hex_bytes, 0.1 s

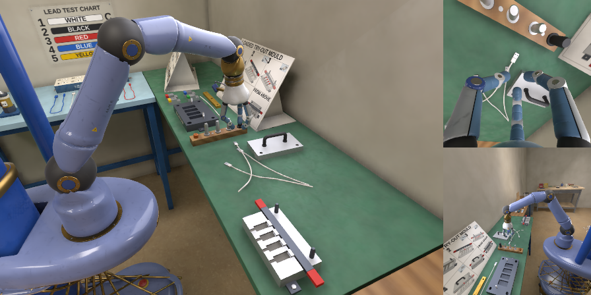R 40 439 811, 8 100 4, 95 -9 30, 28, tips 0 -22 147, 19 11 146, -19 11 147. Base. Camera 532, -2 55 83, 100 4 0

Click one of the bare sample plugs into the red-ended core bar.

81F7FA8738237F7803CE7800800800800800800800800800800800800
